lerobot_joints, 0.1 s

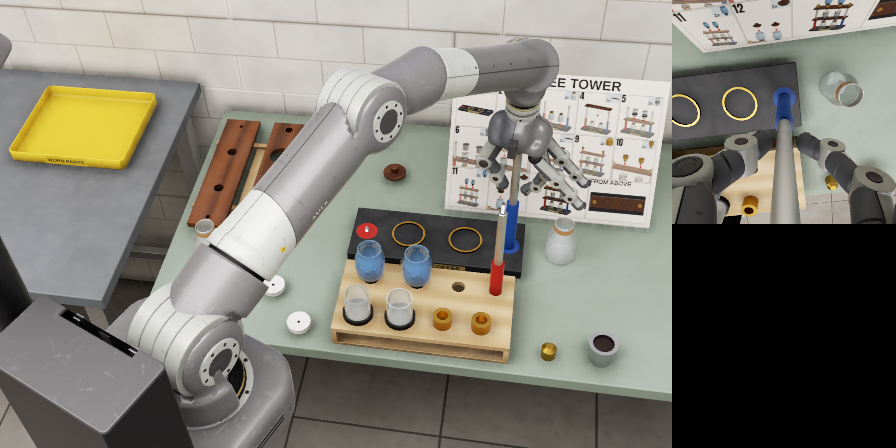R joints 6 64 -9 52 -12 76 42, 783 -136 203, 0 0 -100, 21 -98 0, 22, tips 0 -24 175, 30 122 160, 0 22 178, -30 124 157. Torso joints 833. Base. Camera -382 -606 1451, 54 41 -74, 55 -83 -7
{"j1.pos": 6.4, "j2.pos": 63.8, "j3.pos": -9.4, "j4.pos": 52.4, "j5.pos": -12.0, "j6.pos": 75.7, "j7.pos": 41.9, "grip.pos": 15, "thumb_x.pos": 0.0, "thumb_y.pos": -23.8, "thumb_z.pos": 175.5, "index_x.pos": 30.3, "index_y.pos": 121.9, "index_z.pos": 159.6, "middle_x.pos": 0.0, "middle_y.pos": 21.9, "middle_z.pos": 178.1, "ring_x.pos": -30.3, "ring_y.pos": 124.2, "ring_z.pos": 157.3, "t1.pos": 833.4, "forward.pos": 0.0, "left.pos": 0.0, "turn_left.pos": 0.0}

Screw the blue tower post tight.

{"j1.pos": 6.5, "j2.pos": 64.1, "j3.pos": -9.4, "j4.pos": 52.8, "j5.pos": -11.7, "j6.pos": 75.0, "j7.pos": 42.5, "grip.pos": 9, "thumb_x.pos": 0.0, "thumb_y.pos": -20.1, "thumb_z.pos": 175.5, "index_x.pos": 30.3, "index_y.pos": 124.7, "index_z.pos": 157.1, "middle_x.pos": 0.0, "middle_y.pos": 17.3, "middle_z.pos": 178.1, "ring_x.pos": -30.3, "ring_y.pos": 125.0, "ring_z.pos": 157.2, "t1.pos": 833.3, "forward.pos": 0.0, "left.pos": 0.0, "turn_left.pos": 0.0}
